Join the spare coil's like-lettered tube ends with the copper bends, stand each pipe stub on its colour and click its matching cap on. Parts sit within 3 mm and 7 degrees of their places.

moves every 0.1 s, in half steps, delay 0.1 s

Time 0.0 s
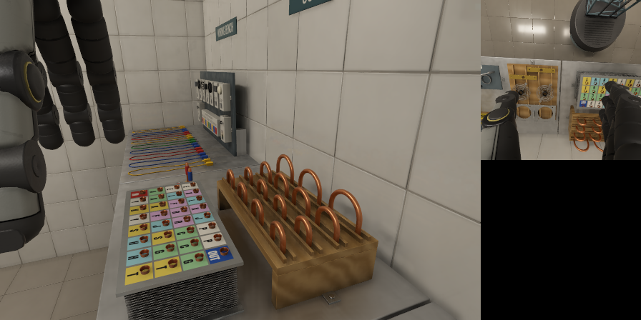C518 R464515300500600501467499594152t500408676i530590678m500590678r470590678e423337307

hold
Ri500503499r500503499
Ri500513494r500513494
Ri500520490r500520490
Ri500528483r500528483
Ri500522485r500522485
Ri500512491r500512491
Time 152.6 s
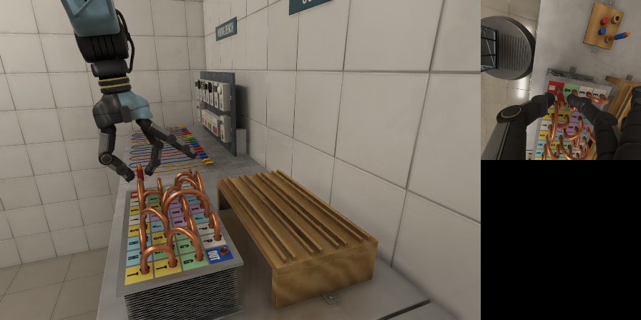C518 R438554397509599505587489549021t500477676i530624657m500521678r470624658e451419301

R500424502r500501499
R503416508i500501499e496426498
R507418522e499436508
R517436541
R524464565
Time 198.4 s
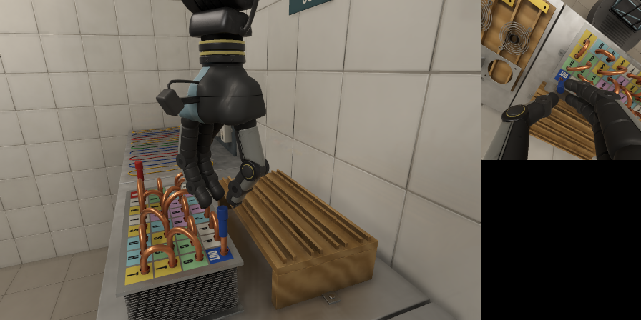C518 R492544344499600499424500565010t500485676i530514678m500518678r470625657e441384292

R494502494t500504500i500495500m500495500e498500496
R496510498t500504500m500495500e502508500
R498514500i500497500m500495500e504510502
R500514500t500500501i500499500m500498500e504512502
R500514500t500504498i500496498m500496498r500499501e504512502
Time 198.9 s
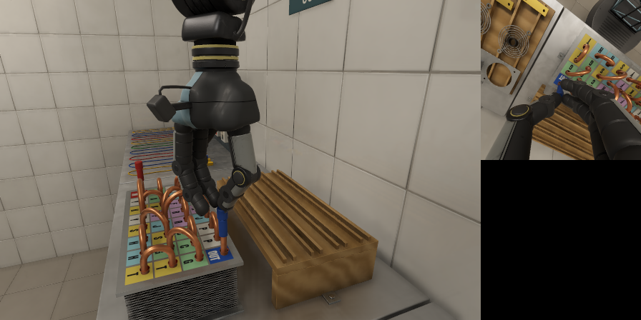C518 R490545342499600499424500565000t500490675i530507678m500511679r470625657e441385291

R498520500i500496498r500497502e506516502
R498524502m500495498r500496503e508520503
R498530502e508524503
R496532500r500495504e508524503
R494532500e506526500
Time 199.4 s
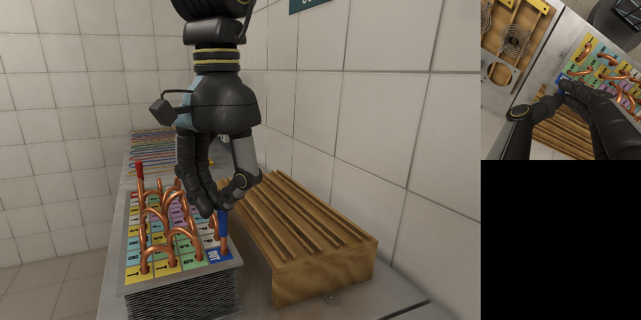C518 R491546342500600499424501565000t500493673i530504677m500512678r470621660e441386291

R496526500e504522498
R494514500e502512498
R496504500e500504498
R496494502e496498494
R496492502t500501501i500501501m500496499
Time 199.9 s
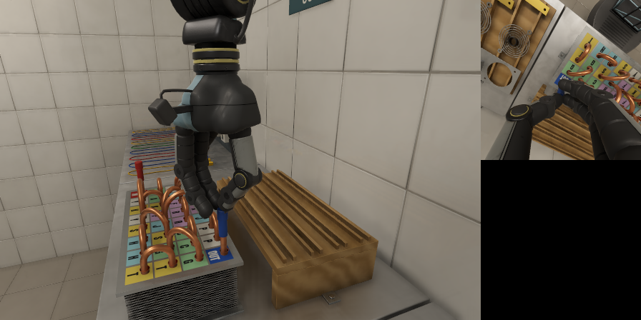C518 R491546342500600499424500565000t500492674i530503677m500512678r470617663e441385291

R498494500t500494501i500508501m500503499r500503498
Rt500487501i500516501m500509500r500507495
Rt500485501i500517501m500511500r500507494
Ri500513501
Rr500503497
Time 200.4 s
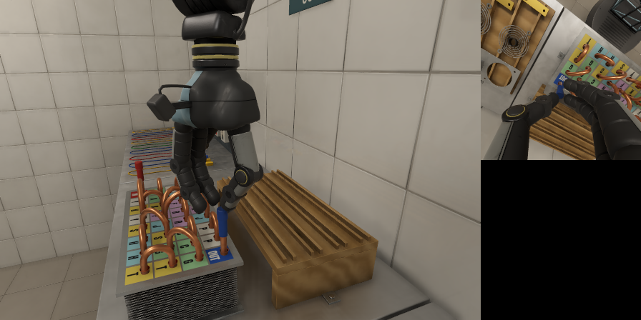C518 R490545342499600499424500565012t500482675i530516678m500518678r470622659e440385290

Rr500505496
hold
R500506500r500503497
R502520500
R502526500
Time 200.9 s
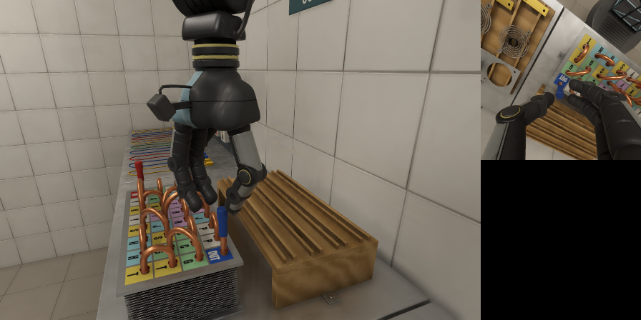C518 R490545342499600499424500565023t500476676i530523678m500522678r470625657e440385290

R500520500
R500510500
R500504500
R500502500
hold
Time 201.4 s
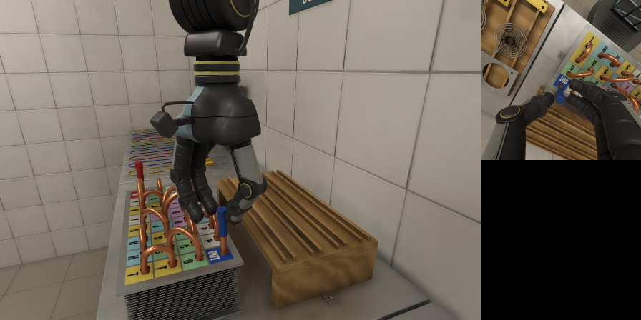C518 R490549342499600499424500565023t500476676i530523678m500522678r470625656e442388291

hold
hold
Rt500504500i500496500m500496500
Rt500505500i500494500m500495500
Rt500505500m500495500
Rt500505500i500494500m500495500
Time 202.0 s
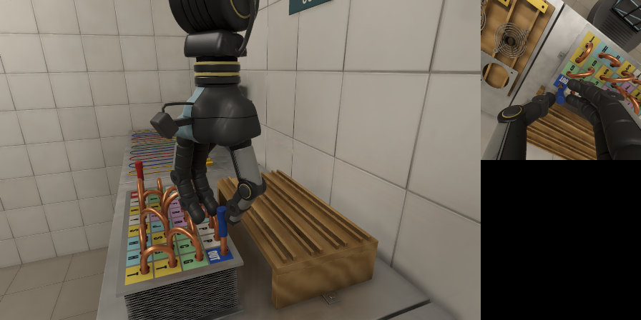C518 R490550342499600499424500565017t500479676i530519678m500519678r470625656e442388291

Rt500505500i500494500m500495500
Rt500499500i500494500m500499500
Rt500499499i500494499m500500499
Ri500494499
Rt500504499i500499499m500496499r500499501
